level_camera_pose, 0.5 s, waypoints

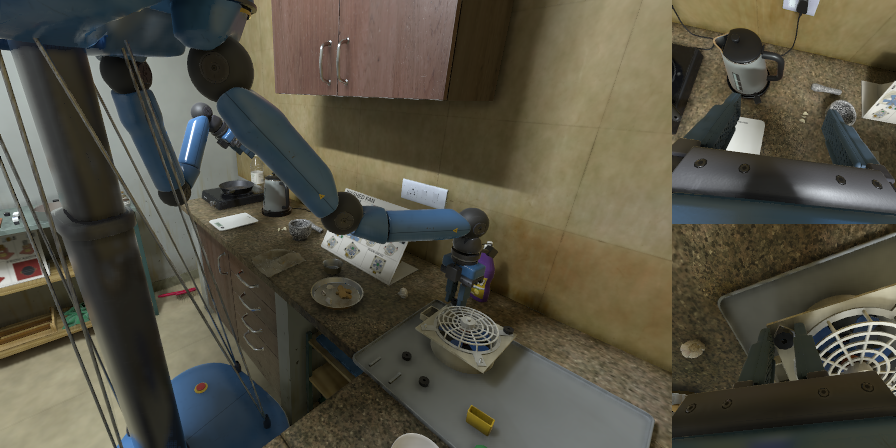R 335 504 696, 0 100 0, 54 0 -84, 25. L -370 239 1318, 53 71 47, 67 0 -75, 94. Base. Camera 1326, 1 39 92, 100 -3 0
R584626424500600500554500416025 L407560579553571547567500425094 B500500500

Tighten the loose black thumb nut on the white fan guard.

R584622424500600500579500439025
